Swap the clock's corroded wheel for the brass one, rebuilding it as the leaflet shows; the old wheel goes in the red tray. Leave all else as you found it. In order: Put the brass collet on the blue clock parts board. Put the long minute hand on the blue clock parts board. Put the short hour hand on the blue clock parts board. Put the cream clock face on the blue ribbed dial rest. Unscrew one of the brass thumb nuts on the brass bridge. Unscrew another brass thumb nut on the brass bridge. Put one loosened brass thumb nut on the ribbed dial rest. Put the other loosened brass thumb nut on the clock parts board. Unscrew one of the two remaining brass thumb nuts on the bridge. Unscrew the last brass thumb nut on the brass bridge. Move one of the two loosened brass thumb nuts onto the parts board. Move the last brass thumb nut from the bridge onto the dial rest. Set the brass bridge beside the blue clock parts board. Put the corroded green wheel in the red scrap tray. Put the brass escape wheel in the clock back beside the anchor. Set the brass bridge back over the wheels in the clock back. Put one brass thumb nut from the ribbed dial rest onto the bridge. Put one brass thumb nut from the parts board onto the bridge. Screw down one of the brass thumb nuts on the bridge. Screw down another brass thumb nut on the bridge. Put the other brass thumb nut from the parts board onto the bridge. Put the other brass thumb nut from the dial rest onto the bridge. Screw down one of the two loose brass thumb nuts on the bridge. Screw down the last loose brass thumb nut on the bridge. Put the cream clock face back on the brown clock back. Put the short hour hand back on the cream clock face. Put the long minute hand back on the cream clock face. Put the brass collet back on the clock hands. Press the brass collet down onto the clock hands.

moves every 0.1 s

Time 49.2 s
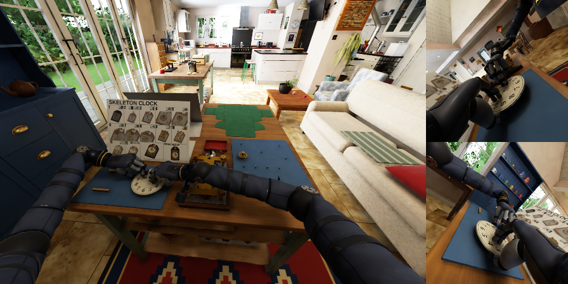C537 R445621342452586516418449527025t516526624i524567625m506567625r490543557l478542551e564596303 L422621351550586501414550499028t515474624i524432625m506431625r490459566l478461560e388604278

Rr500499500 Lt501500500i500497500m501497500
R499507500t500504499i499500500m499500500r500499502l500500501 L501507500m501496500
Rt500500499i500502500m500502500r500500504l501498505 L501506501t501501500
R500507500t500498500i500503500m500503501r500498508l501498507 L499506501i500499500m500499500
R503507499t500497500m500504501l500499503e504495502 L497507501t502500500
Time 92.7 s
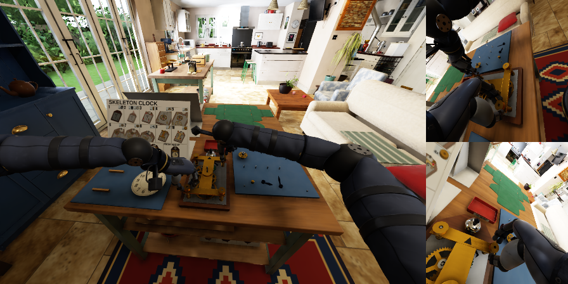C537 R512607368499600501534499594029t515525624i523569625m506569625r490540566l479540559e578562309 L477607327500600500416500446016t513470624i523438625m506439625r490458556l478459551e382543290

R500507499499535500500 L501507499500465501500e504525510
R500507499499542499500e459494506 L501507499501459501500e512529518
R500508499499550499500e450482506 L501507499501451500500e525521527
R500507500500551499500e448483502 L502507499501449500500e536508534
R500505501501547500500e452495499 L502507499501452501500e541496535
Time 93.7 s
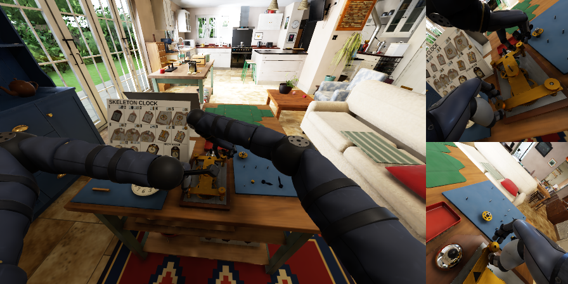C537 R512607368500600500599500512029t515525624i523569625m506569625r490540566l479540559e547558312 L477607327501600500509500400016t514469624i523437625m506438625r490457556l478459551e399552306

Rt500504500i500495500m500495500 Lt502493499i500504499m500503499
R501507500499499500500 L502507500500501501500t500501500i500499500m500499500
R501507500499497500500i500495500m500495500 L502507500500503501500t500501500i500498500m500498500
R501507499500495500500t500503500i500495500m500495500 L502507500500505501500t500503500i499497500m500497500
R500507500501487500500t500501500i500499500m500499500 L501507500500513501500t500503500i500496500m500497500
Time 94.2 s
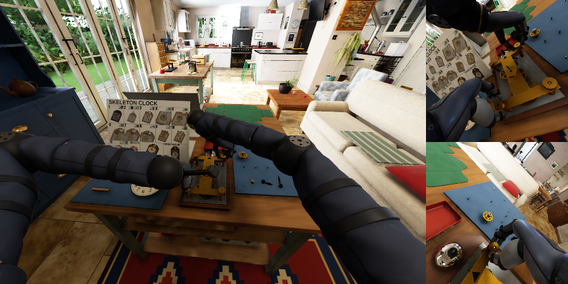C537 R512607368500600499599500515020t515528624i523564625m506563625r490540566l479540559e548558312 L477607327500600500506500400020t514471624i524436625m506436625r490457556l478459551e398552305

R500507500500477500500t500509498i500497499m500497498r500500498l500500499 L500507500500523501500i500497500m500497500
R500507500500466500500t501516495i499494497m500495496r500500497l500500497 L499507500500534500500i500497500m500497500r500501501l500500501
R500507499500456500500t500517495i499493498m500493497r500500497e543491499 L499507500500543500500t501501500r500502504e465499470
R501507499500453500500t500517495i499492498m500492497r500500497l501501498e546490497 L499507500500546500500i500499500r500501503l501502505e471493471
R502506499500456500500r500500497l501501498e542493495 L500507500500543500500t501501500r500501506l500501503e480489478
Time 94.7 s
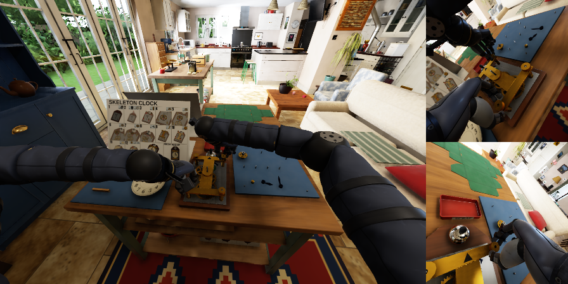C537 R512607368501600500569500572016t516531624i524562625m506562625r490540562l479540556e566555312 L477607327499600500445499417028t514474624i523431626m506432625r490458559l478459553e384551294

R502507500500460501500l501501498e538496493 L500507500500540500500e490484486
R501507500500462501500r500500497l500500498 L500506501500538499500l501502503e496487492
R501507500500463500500 L500506501500536499500r500500502l501502503
R501507500500464500500t499516495r500501497l500500498 L500507501500536500500r500500502
R501507500500463501500 L500507501500537500500r500500502l500500501
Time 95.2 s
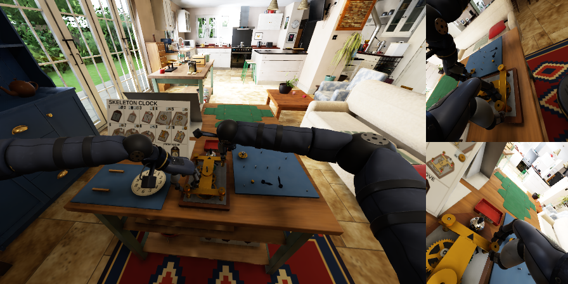C537 R512607368501600500512500599016t517531624i524562625m506562625r490540559l479540553e583555307 L477607327499600501406500465028t515475624i523431626m506431625r490459564l479462558e382548291

R501507500499461501500e527501489 L500507500500539500500l500499501
R501507500499459501500r500501499l500501499e521499491 L500508500499541500500r500501501
R501507500500458500500e517501492 L500508500499542500500l500499501
R501507500500458501500 L501507500500542500500
R501507500500459501500r499501499 L501507499500541500500
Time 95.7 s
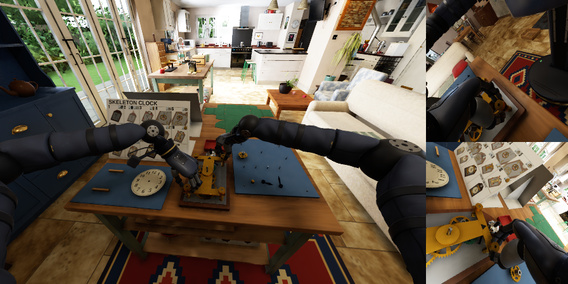C537 R512607368501600500436501577016t516531624i524562625m506563625r490542557l478542551e593556303 L477607328500600500410500544028t515475624i523431626m506431625r490460566l478461559e391554300

R501507500500459501500 L501507500500540500500e530502523
R501507500500458501500 L500508500500541501500e532498522
R501506501499458500500e476530509 L500507500500542501500e532499521
R501507501499457500500e466529511 L501507500500542501500e533501520
R501507500499456501500 L501508500500543501500e534501517
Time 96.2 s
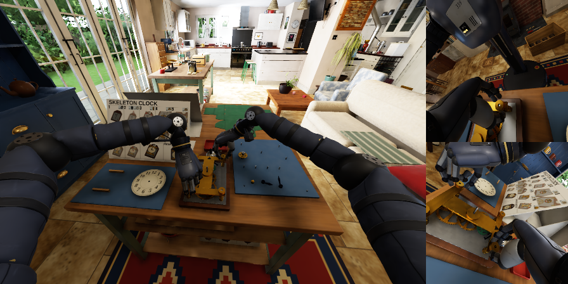C537 R512607368501600500401501511016t516531624i524562625m506563625r489542556l478542551e584568307 L477607328500600500466500594028t515475624i523431626m506431625r490460566l478461559e407555311

R501507500500460501500 L501507500500539501500e530497513
R501507499500477500500 L501507500500523500500
R501506499500492499500 L500507500
R500507500 L499507500
hold
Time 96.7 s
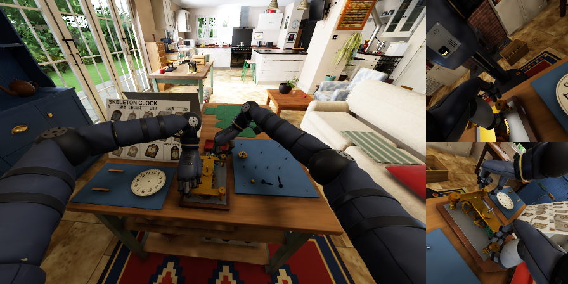C537 R512607368500600500404500474016t515531624i524562625m506563625r489542556l478542551e573567310 L477607328500600500502500600028t515475624i523431626m506431625r490460566l478461559e415554314

hold
R500507500500501500500t500510497i499494498m500494498 Lt500496501i500505500m500505500
Rt500502500i500499500m500498500 L500508500501499500500
R501507500500503500500t500499500i500501500m500501500 L500508500501497500500t500496500i500506500m500505500
R501507500500507500500t500498500i500503500m500502500 L500507500500493500500t500497500i500503500m500502500
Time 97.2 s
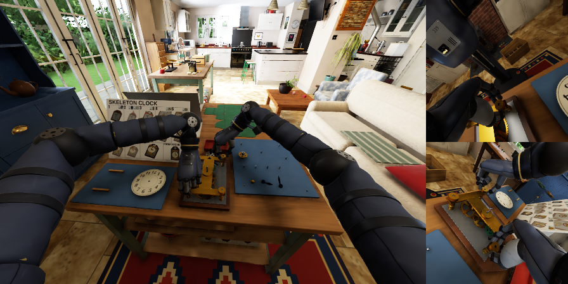C537 R512607368500600500403500477019t515530624i524563626m506565626r489542556l478542551e573568310 L477607328500600501498499600020t515471625i524436626m506436626r490460566l478461559e414554314

R501507500500516500500t500497500i500503500m500503500 L500507500500484500500t501494498i500503499m500502499
R500507500500526500500t500496500i500504500m500503500 L500507500500475500500t502487496i499506498m500505497r500500497l501500498
R500508499501536500500t500498500m500503500 L500507500500465500500t503481494i499509497m499508496e473500487
R500507499501543500500 L500507499500458500500t503483495r500500497l501500497e468497483
R500506499500545500500t500499500i500502500r500498503l500499503 L500506499500455500500t502483495i498510497m500508498r500500497e466498480
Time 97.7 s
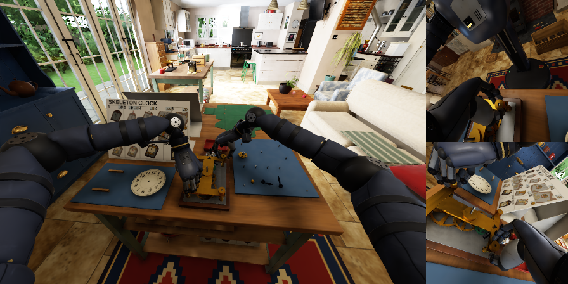C537 R512607368501600500407501536027t515526624i524568626m506569626r489542556l478542551e588569305 L477607328499600501443499582016t514469624i524437625m506438624r490460563l479461557e403554309

R499506499500544501500r500498506 L500506499500456499500r500500497l501500498e465498477
R499507499500543501500r500500505l501497504e511490496 L499506499501457499500r500500497l500500498e467496476
R499507499500544500500r500500503l501498503e502493500 L500506499501457499500t503482494i499509497r500500497l500500498e470495476
R500507499500545500500r500500502l501499503e493494504 L500507499500457499500e474491476
R499506500500545500500r500500502e486493507 L500507499500457499500r500499498l500499498e478484477
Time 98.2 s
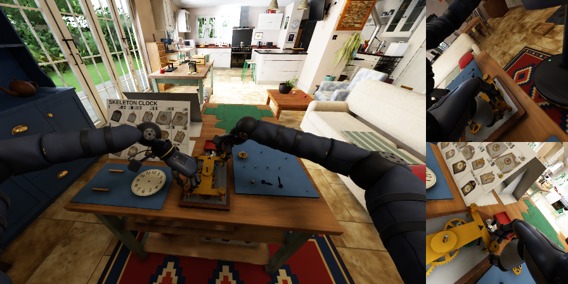C537 R512607368500600500461500592028t515526624i524569626m506569626r490541563l479539557e592564304 L477607328499600500401499516016t514469624i524438625m507439625r490460559l479460554e387552297

R500507500500542500500r500500502l500500502e480495509 L500506498501459500500e485482481
R500507500500538500500r500500502e477496510 L501506498501463500500e489483485
R500507500500536499500l500500502 L501507498500465499500t504482494r499499499l500499499e495485490
R500506500500536499500r500500501 L501507498500465500500e497489494
R500507500500536499500 L501507498500465501500e499503500
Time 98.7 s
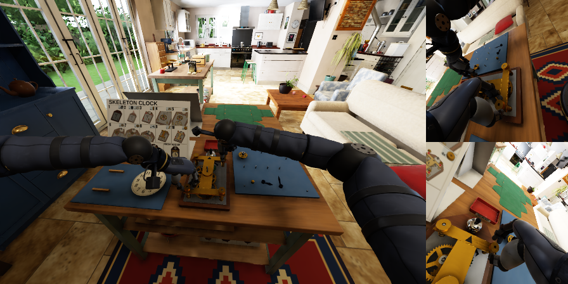C537 R512607368500600500529500596029t515526624i524569626m506569626r490541565l478539560e580561308 L477607328500600500413499450016t513469624i524438625m507438625r490459557l478459552e382544290

R500508500500536500500 L502507498501465501500r500499499l500499499e500517505
R500507499499538500500 L502507499501463500500e503526510
R500508499499544500500e456495506 L502507499501457500500e513529519
R500508499499550499500 L502507499501450500500t506482494m499507496r500498499
R500507500500551499500 L502506499501449500500
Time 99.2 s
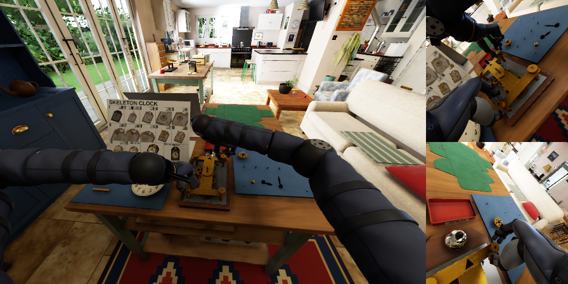C537 R512607368500600500589500546029t515526624i524569626m506569626r490541566l478539560e560561312 L477608327501600500474500403016t514469624i524437625m506438625r490457556l478458551e387555297

R500507499500546500500e452489498 L503506500501454501500e542495533
R501507499500529500500 L503506500501471501500e531491523
Re488495500
R502507499499502500500
hold
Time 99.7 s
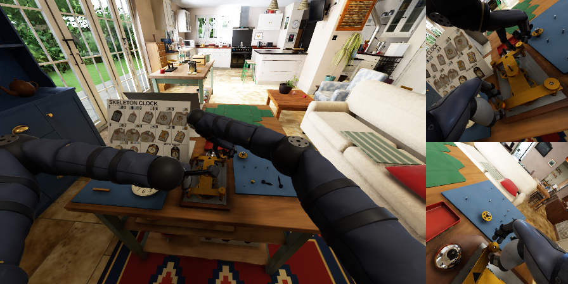C537 R512607368500600500599500511029t515526624i524569626m506569626r490541566l478539560e547559312 L477607327500600501509501400016t514469624i524437625m506438624r490457555l478458551e398553306

hold
R500507500500499500500t500502501i499496500m500496500 Lt504486496i498507498m500506498
R500507500501498500500t500504501i500494500m500494500 L503506501500501501500t501495498i499503499m500502499
R500507500501496500500t500505500i500494500m500494500 L502506501500504501500t500501500i500499500m500499500
R501507500500493500500t500506500i500494500m500495500 L502506500500507501500t500502500i501498500m500498500
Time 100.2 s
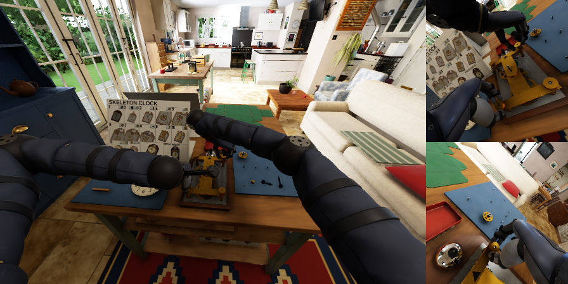C537 R512607368500600500599500516020t515529625i524563626m506564626r490541566l478539560e547559312 L477607327500600500505500400019t513471624i524436625m506437625r490457555l478458551e398553305

R500507500500484500500t500506498i499497499m500497498l501500499 L501506500500516501500t501502500i501497500m500497500
R500507500500473500500t501513496i499495498m500494497r500500498l501501498 L500507500500526500500t501503500i500496500m500496500
R500507500500461500500t501520493i499492497m499492496r500500497l501500497e539490500 L499508500500539500500
R501507500500452500500t501518494r500500497l501500497e548489498 L499508499500549500500t500502500r500501502l500501501e468493468
R501506499500452500500r500500497e547492496 L499507500500548500500i500499500m500499500r500502504l501502503e475478472
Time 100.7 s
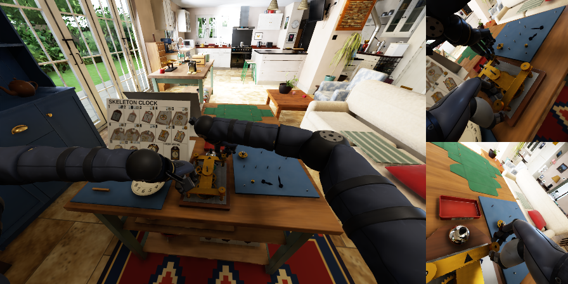C537 R512607368501600500569499572016t516531624i524562625m506563625r490541562l479539556e563555312 L477607327499600500445500417027t514474624i524432625m506433625r490457557l478458551e386553295

R502506499500457501500t500517494r500500497l501500498e542495494 L500506501500542500500t501501500r500504505l501502506e485475481
R502507500500461501500l500500498e537497493 L500507501500539500500m501499500r500501506l500501504e493487489
R501506500500463500500r500501497l500500498 L500506501500537499500r500500503e496497495
R501506500500463500500 L500506501500536499500r500500502l500500502
R501506500500463501500i498492497r500501497l500501498 L500507501500536500500r500500502e504504506
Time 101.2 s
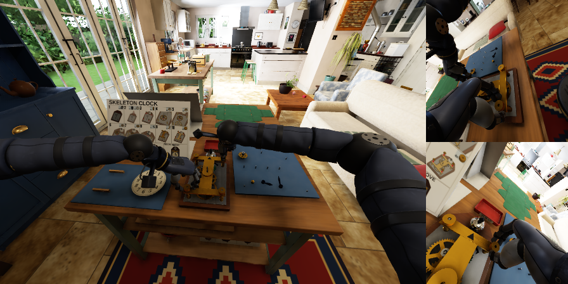C537 R512607367501600500505500600016t516532624i524562625m506563625r490541559l479539553e582554308 L477607327499600500404500472028t515475624i524431625m507432625r490460563l478460557e382547290

R501506500500463501500 L500508500500538500500e509507511
R501507500499460500500e522500491 L500507500500540500500r500500502l501500501
R501507500499458500500t498516495m500491497r500501499l500501499 L500507500500542500500r500500502
R501506501500458501500 L500507500500542500500l500500501
R501506501500459501500 L501508500499541500500l500501501
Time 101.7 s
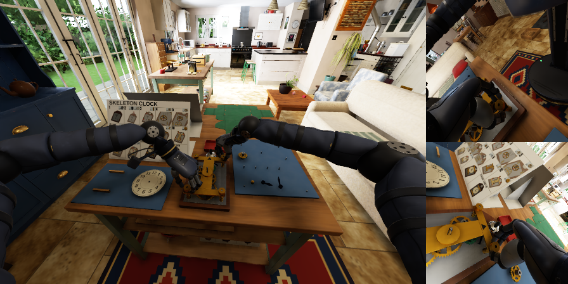C537 R512608367501600500436501577016t515532624i524562625m506563625r490542557l478541551e593557304 L477608328500600501410500544028t515475624i524431625m507432625r490460566l478460559e389552299

R501506501500459501500 L501507500500540501500
R501506501500459501500 L501507500500541501500e532502523
R501505501500458501500e482524507 L500507500500542500500e532499520
R501505501499457501500e471527510 L500507500500542501500e533500519
R500505501499456501500e461517513 L500507500500543501500e534500518
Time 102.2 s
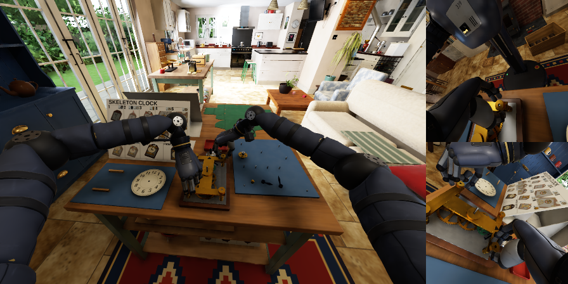C537 R512607368500600500401500510016t515532624i524562625m506563626r490542557l478541551e587567306 L477607328500600500466500594028t515475624i524431625m507432625r490460566l479461559e405554310

R500504501499456500500 L501508500500543501500e534500516
R500503500500468500500 L501508500500531501500e524498510
R500504500500486501500 L500508500500514501500
hold
hold
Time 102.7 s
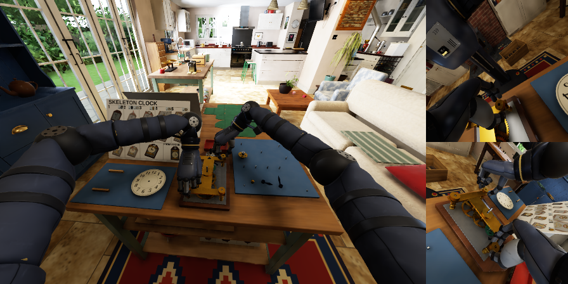C537 R512607368499600500403499474016t515532624i524562625m506563626r490542557l478541551e573567310 L477607328500600500502500600028t515475624i524431625m507432625r490460566l479461559e415553314

Rt498515495i499493498m500491496l500501499 L500507500501499500500i500501500m500501500
R500504500500501499500t499507498i499497499m500496498l500501500 L499507500501498500500t500496500i500505500m500504500
R500504500500503499500t500499500i500501500m500501500l500499500 L499506499501497500500
R500504500500507500500t500498500i500502500m500502500l500499501 L500506499500494500500i500505500m500504500
R500506500500516500500t500497500i500503500m500503500 L500507500500484500500t500497500i500505500m500504500
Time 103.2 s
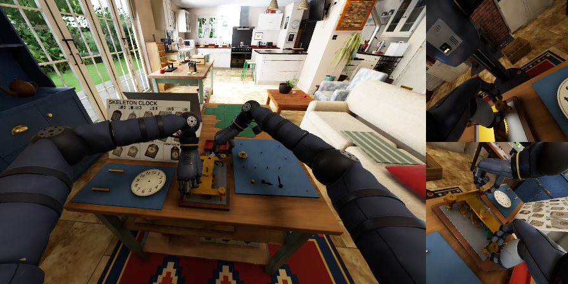C537 R512606368500600500402500482021t515529624i524565625m506565626r490542556l478541551e575567310 L477607328499600501494499600020t515472624i524436626m507436625r490460566l479461559e414553314

R500508499500526500500t500497500i500503500m500504500 L500508500500474499500t500501500i500501500m500499500
R500509499500536500500t500497500i500503500 L500508500500465499500t501494499i499503499m500502499r500500499l500500499e471500486
R500508499500542500500t500497500m500502500r500499501l501500501 L500507500500458500500t502487497i498506498m499505498r500500497l501500497e468498483
R500507499500545501500r500499504 L500506500500455500500t501491498i499504499m499504499e465496479
R500507499500544501500l501499505 L500507499500456499500t501491497i499505498m500504498r500500497l501499497e465498477
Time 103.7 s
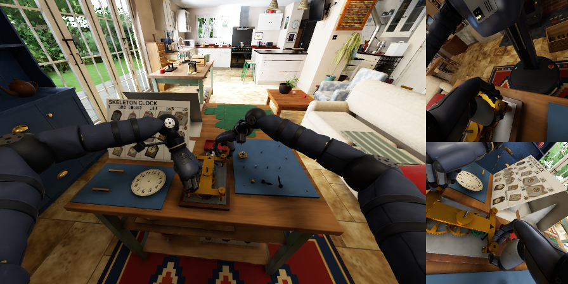C537 R512606368501600500410501543028t515526624i524568625m506569626r490542558l478541552e591567304 L477607328499600501436499577017t515469624i524437625m506437625r490460564l479461557e400553307

R499508499500543501500r500499507e511491496 L500507499501457499500t501490497i499506498m500504498r500500497e467497476
R499507499500544500500i500501500r500499505l500499503e501494500 L500507499501457499500t501488497i499507498m500506498r500500497l500500498e470493475
R500508500500545500500m501500499r500499503l500500502e494494503 L500506500500457499500t502488497r500500497l500500498
R500506501500545500500r500500502l500500502 L500506500500457499500r500500497l500500498
R500507500500541500500 L500507500500459499500e485484481
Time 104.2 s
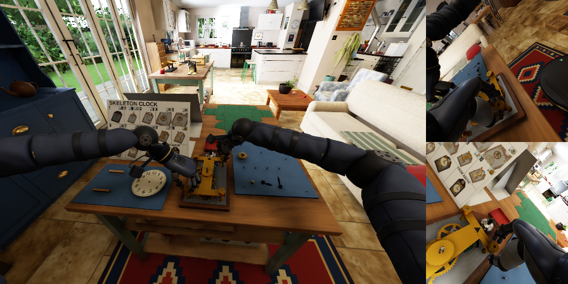C537 R512607368500600500476500597029t515525624i524569625m507569625r490540565l478539558e591563305 L477608328499600501400499501016t514469624i524438625m506438625r490460559l479460553e385550295

R500508500500537500500 L501507499500463499500r500499498l500499498e490482485
R500508500500536500500l501500501 L501506499500466499500t503486496i498507498m500506498
R500508501500535499500e471496510 L501507499500466500500t503485496i498508498m500507498e498492495
R500508500499535499500e469496509 L500507499500466500500t504482494i498508497m500507497r499499499l500499499e499499498
R499507500499535500500e468498508 L500507499500466500500i498509497e500512503
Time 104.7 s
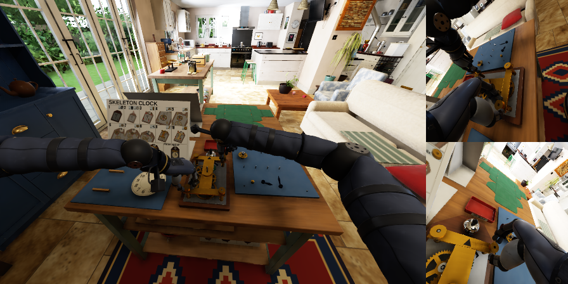C537 R512607368500600500534500594029t515525624i524569625m507569625r490540566l479539559e577562309 L477607327500600501415500447016t514469624i524438625m506438625r490459557l478459551e382543289

R499507499500536500500 L501507500500464500500r499499499e502524509
R500508500499542499500 L501507500500457500500t503484495m500508497r500499499e511528518
R500509500499549499500e451489505 L501506500500450500500e524519528
R500508500499551500500e448481502 L501505500500449500500
R500505500500548500500e450489499 L501505500500452500500
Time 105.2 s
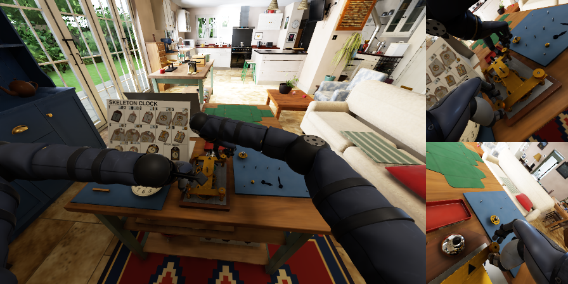C537 R512607368499600500595501532029t515525624i524569625m507569625r490540566l479539559e555559312 L477607327501600500488500401016t515469624i524438625m506438625r490458556l478458551e391553300

R500507499500532500500 L501506500501467501500e533494524
R500508499500514499500 L501507500500485502500
hold
hold
R500507500500498500500t500501500i500499500m500499500 L500505500
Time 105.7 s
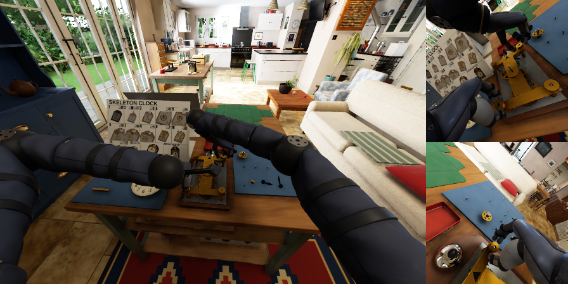C537 R512607368500600500599500512029t515525624i524569625m507569625r490540566l479539559e546558311 L477606327500600501509501400016t515469624i524438625m506438625r490458556l478458551e399550306

Rt500504500i500496500m500496500 L500502500
R501507500500497500500i500496500m500496500 L500497500500500500500
R501507499500493500500t500504500i500496500m500496500 L500494499
R500507499500484500500t500504500i500496500m500495500 L500493499
R500507500500473501500t500499500i500496500e528488501 L498494499500502500500
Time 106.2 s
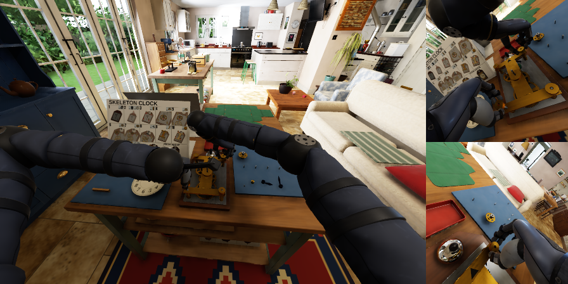C537 R512607368500600500597500525020t516529624i524564625m507564625r490540566l479539559e550558312 L477601327500600501509501400016t515469624i524438625m506438625r490458556l478458551e399548305

R501507500500458501500t500505498i499498499m499499499r500500499e541480500 L487499499500513500500
R501507499500447500500t500512497i499496499m499497498r500500497l500500497e551483497 L473505496500525500500
R500507499500444500500t501518494i499495498m499495497e555496494 L463508494500533500500
R500507499500444500500t500518495i499493498m500494498r500500497e554503491 L460509493499537500500
R501507500500445501500t500515495i499492497r500500497l501500498e551502488 L462508495499537500500
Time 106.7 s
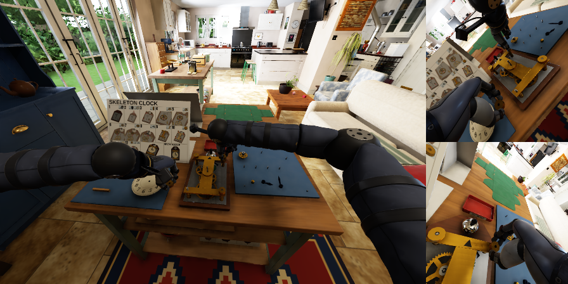C537 R512607367501600500530500595016t516532624i524563625m506562624r490540562l479539556e575552310 L461599325499600500458500409016t515469624i524438625m506438625r490458556l478458551e376551283

R501506500500445501500t499515495i499491497m500492497l501501498e546502486 L464507495500535500500
R501507500500448501500r500500497l500501498e537505487 L469507496501528500500
R501507501500453501500l500500498 L477507498501521499500
R501507501500456501500r500500497l500500498 L484507499500516500500
R501507501500458501500 L490507499500510500500
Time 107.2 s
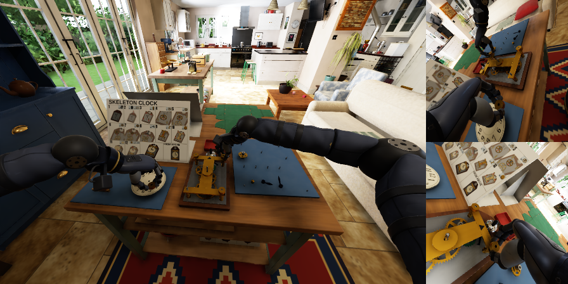C537 R512607367501600500444501583015t515532623i524563625m505563625r491540558l479540553e592555304 L448599324500600501425501434016t515469624i524438625m506438625r490458556l478458551e365556261

R501507501500459501500
R501507501500459501500r499501499l500501499
R500506501500459501500
R500506501500458501500e479523508
R500506500500457500500r500501499l500501499
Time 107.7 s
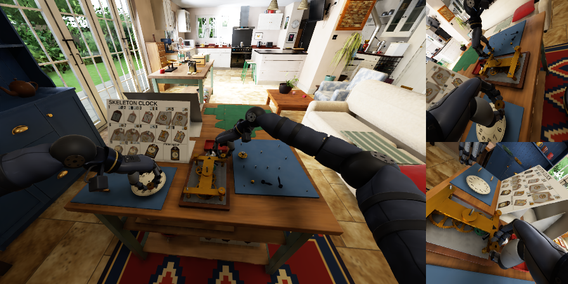C537 R512607368500600500402500522015t515532623i524563625m505562625r490541557l478541552e589565305 L448600324500600501424501436016t515469624i524438625m506438625r490458556l478458551e365556260

R500507500500456500500
R499505500501458500500
R499506500500473500500t501515496r500502499
R500506500500489500500
hold
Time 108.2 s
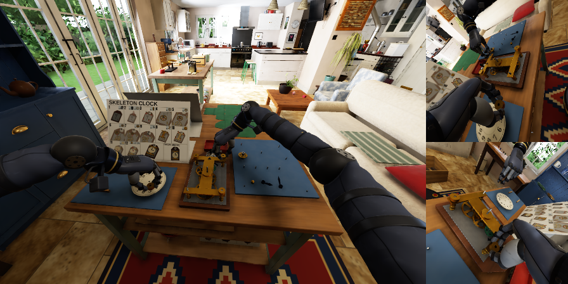C537 R512607368499600499404499473016t515531624i524562625m505562624r490543556l478542551e573567310 L448600323500600501424501436016t515469624i524438625m506438625r490458556l478458551e365556260

Rt501510497i498495499m501495498
L500508500
R500505500 L500514500
R500503500t500511497i499494498 L500521500
R501501500 L500527499
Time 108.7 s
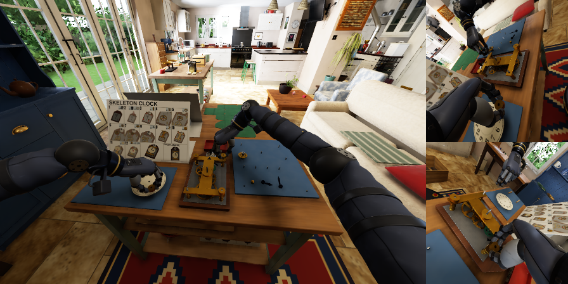C537 R512605368500600500404500473016t516531624i524563625m506562624r490543556l478542551e573566310 L448604324500600501424501436016t515469624i524438625m506438625r490458556l478458551e365557261

R501498501500501500500 L500530499
R504494505500504500500 L500532500
R508493512500509500500 L500531500
R517498525500517500500 L500529500
R524504537500525500500 L500527500
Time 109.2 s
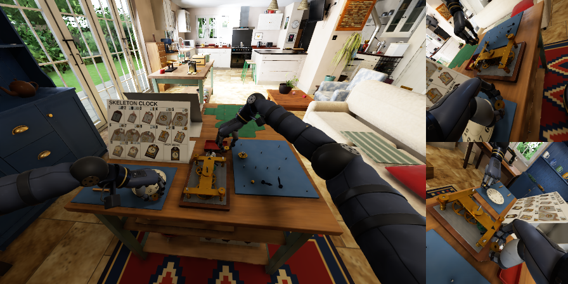C537 R517600376499600500400499492016t516531624i524563625m506562624r490543556l478542551e573563310 L448616324500600501424501436016t515469624i524438625m506438625r490458556l478458551e365559261

R529508544500531500500 L500524500
R529510546500533500500t500513496i499493498m500494497 L500521500
R527519542501535499500t500515495m499493497 L500518500
R523531536501536499500t501517495i498492498m499492497e505505499 L500516500
R517544525501534500500 L500514500
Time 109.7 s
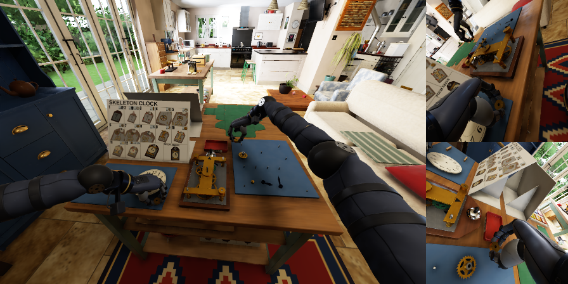C537 R531607397500600499414500552016t516532624i524563625m505562624r490543556l478542551e571562311 L448623324500600501424501436016t515469624i524438625m506438625r490458556l478458551e365561262

R510550515501531500500t501516495 L500512500
R505546508501524500500i499491497
R502535504501516500500
R500524502501509500500
R500517500t500510497i499494498m501494498
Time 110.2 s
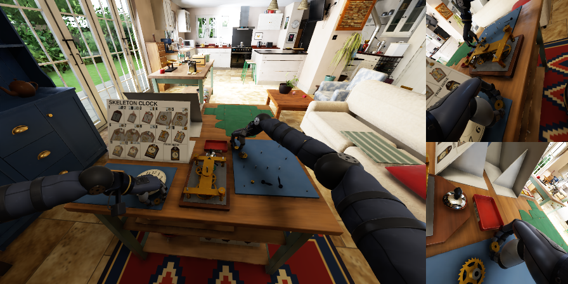C537 R533622400500600500435500576015t516532624i524563625m505562624r490543556l478542551e577569309 L448623324500600501424501435016t515469624i524438625m506438625r490458556l478458551e365561262

hold
hold
hold
Rt500505499i499497499m500497499 L500508500t501491498i499505499m500503499
Rt500501500i500501500m499500500 Lt500499500i500501500m500501500
